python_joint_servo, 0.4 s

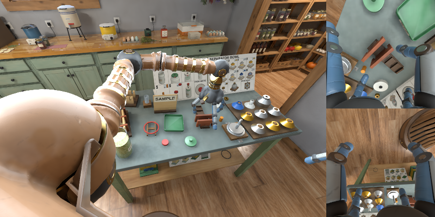R joints 63 78 -68 118 89 -115 -38, 584 -345 232, 0 0 -100, 0 100 0, 195, tips 0 -110 179, 109 0 179, 0 109 179, -109 0 179. L joints 40 92 -96 95 92 -84 5, 727 192 107, 0 0 -100, -66 75 0, 123, tips 0 71 179, 143 0 160, 0 -71 178, -140 0 163. Torso joints 304. Base. Head 37 44. Camera 103 49 692, 57 44 -70, 61 -79 0
right.servo_j([1.096, 1.360, -1.185, 2.052, 1.549, -2.006, -0.661])
right.gripper.move(0.195)
right.move_thumb(0.000, -0.110, 0.179)
right.move_index(0.109, 0.000, 0.179)
right.move_middle(0.000, 0.109, 0.179)
right.move_ring(-0.109, 0.000, 0.179)
left.servo_j([0.705, 1.613, -1.676, 1.653, 1.599, -1.462, 0.094])
left.gripper.move(0.123)
left.move_thumb(0.000, 0.071, 0.179)
left.move_index(0.143, 0.000, 0.160)
left.move_middle(0.000, -0.071, 0.178)
left.move_ring(-0.140, 0.000, 0.163)
torso.move(0.304)
base.move(0.000, 0.000, 0.000)
head.move(0.652, 0.767)

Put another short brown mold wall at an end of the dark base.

right.servo_j([1.093, 1.365, -1.178, 2.049, 1.559, -2.010, -0.658])
left.servo_j([0.705, 1.615, -1.679, 1.652, 1.600, -1.461, 0.085])
left.gripper.move(0.124)
left.move_thumb(0.000, 0.072, 0.179)
left.move_index(0.147, 0.000, 0.157)
left.move_middle(0.000, -0.072, 0.178)
left.move_ring(-0.146, 0.000, 0.157)
torso.move(0.298)
